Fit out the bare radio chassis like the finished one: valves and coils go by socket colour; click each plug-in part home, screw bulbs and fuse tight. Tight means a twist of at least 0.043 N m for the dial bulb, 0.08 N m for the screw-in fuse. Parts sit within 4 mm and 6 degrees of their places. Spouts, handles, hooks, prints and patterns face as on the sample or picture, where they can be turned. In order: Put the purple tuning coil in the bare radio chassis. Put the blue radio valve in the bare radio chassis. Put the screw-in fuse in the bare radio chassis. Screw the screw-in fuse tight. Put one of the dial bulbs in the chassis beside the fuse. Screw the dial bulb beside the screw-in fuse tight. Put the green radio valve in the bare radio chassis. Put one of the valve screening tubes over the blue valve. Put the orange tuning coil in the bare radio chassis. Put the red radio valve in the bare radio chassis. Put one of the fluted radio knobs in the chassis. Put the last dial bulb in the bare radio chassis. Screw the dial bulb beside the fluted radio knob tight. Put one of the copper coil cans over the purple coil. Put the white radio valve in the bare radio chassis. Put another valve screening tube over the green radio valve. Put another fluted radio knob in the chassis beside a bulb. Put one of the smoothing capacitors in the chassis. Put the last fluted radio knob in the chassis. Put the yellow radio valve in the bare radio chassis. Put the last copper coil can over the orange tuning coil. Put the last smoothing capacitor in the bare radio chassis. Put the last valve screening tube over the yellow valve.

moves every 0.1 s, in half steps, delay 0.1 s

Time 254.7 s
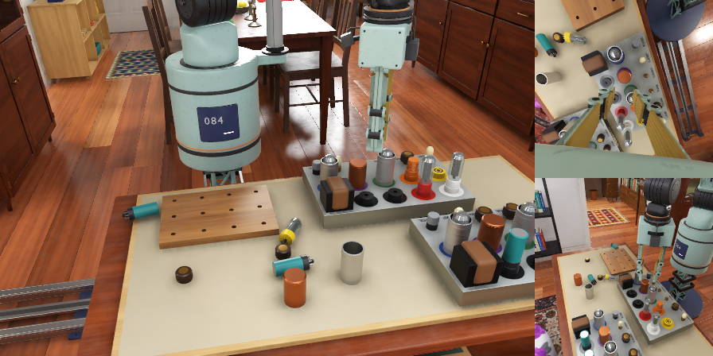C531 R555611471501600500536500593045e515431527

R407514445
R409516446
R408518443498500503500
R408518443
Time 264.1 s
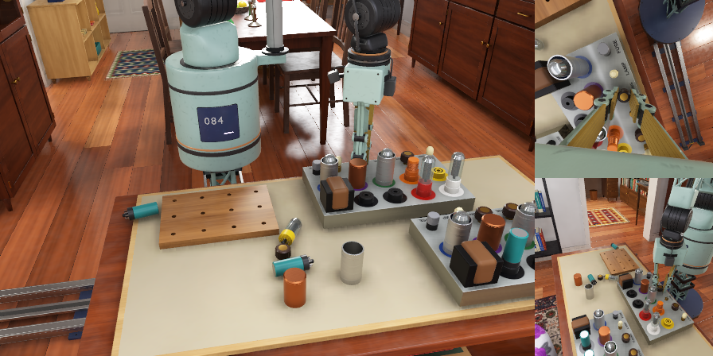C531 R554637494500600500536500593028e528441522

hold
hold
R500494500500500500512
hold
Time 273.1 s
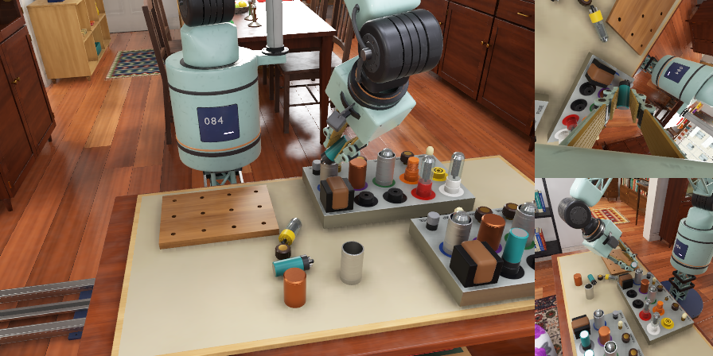C531 R537610460490577563447442562027e509465485

R563492496497504461500
R563494496497504461500
R560502496496504460500
R556512496493504461500
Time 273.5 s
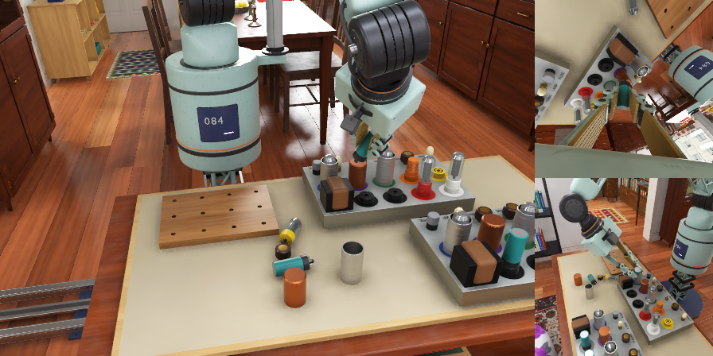C531 R551609459512577563434459563027e507463485

R550522497492502463500
R541536497490502462500
R530544497489504463500
R514544497490504471500
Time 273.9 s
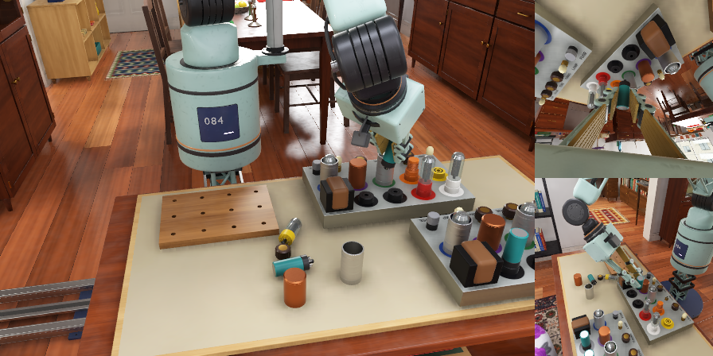C531 R563613458533574559425482564027e504464483

R503538499490502478500
R500532500494502487500
R500524500
hold
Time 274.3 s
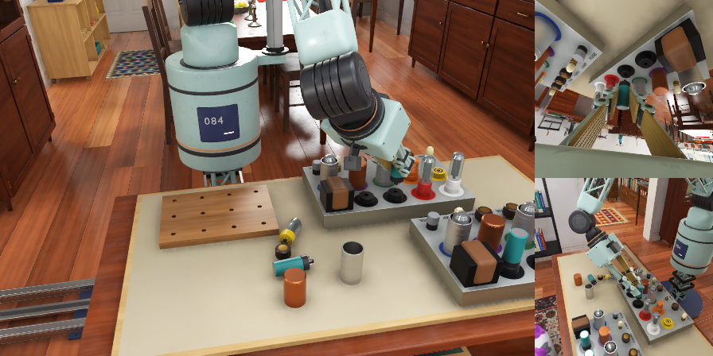C531 R565622458547570554425500566027e501468479

R499504502
hold
hold
hold
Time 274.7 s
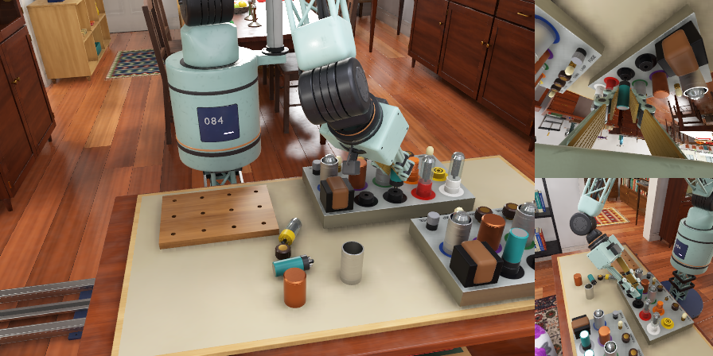C531 R565623458547570553425500566027e501468478

R502508501
R502514501502500501500
R502516501
R499514502
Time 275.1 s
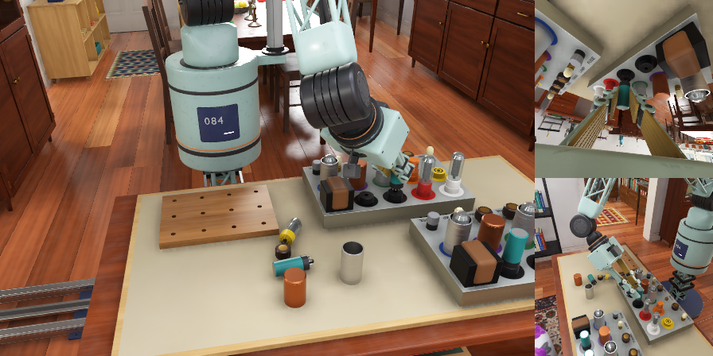C531 R565625458546570554425499566027e502470478

R499508502
hold
R500502500499500502500
hold
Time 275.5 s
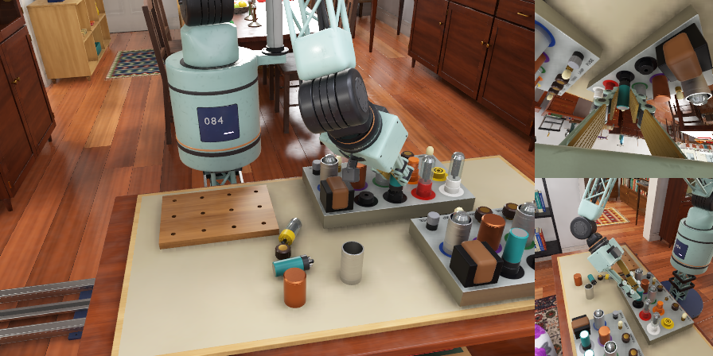C531 R565627459547570554425499566027e502471477

R500504500
R500512500
R502524501
R501528503
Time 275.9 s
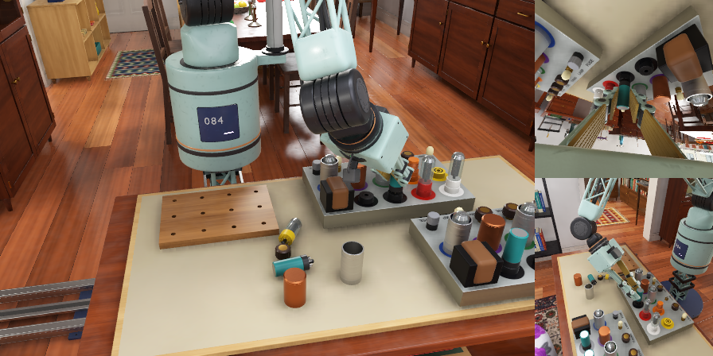C531 R565628458547570554425499566027e502471477

R501530503
R502530504
hold
hold
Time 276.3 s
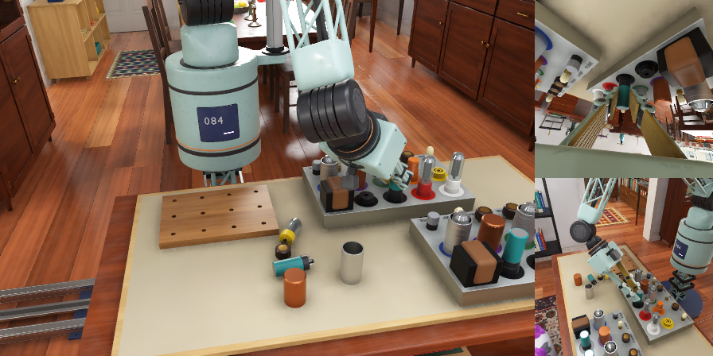C531 R565629458548569555425499566027e502474475

R501508503
R500498500
R500496500
hold
